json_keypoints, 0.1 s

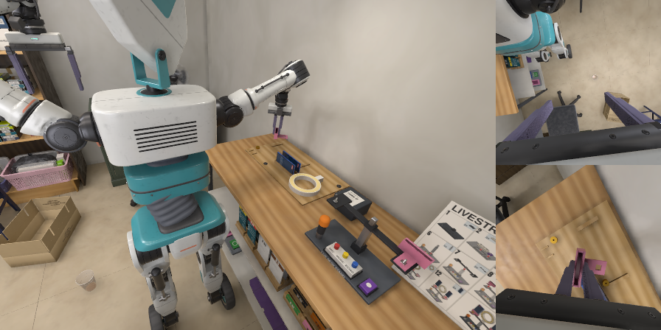R 286 -662 160, 1 0 -100, -62 -78 -1, 19. L 339 282 472, 0 0 -100, 0 100 0, 128. Base. Camera -663 89 720, 71 -43 -56, -48 -88 6
{"right": {"points": [284.3, -662.8, 280.1, 298.2, -647.3, 160.4, 274.0, -677.5, 159.9]}, "left": {"points": [338.8, 281.8, 592.2, 338.8, 355.8, 472.2, 338.8, 207.8, 472.2]}, "base": [0.0, 0.0, 0.000]}

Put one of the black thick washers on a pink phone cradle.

{"right": {"points": [271.5, -661.4, 304.2, 283.8, -650.2, 184.4, 261.8, -670.2, 184.0]}}
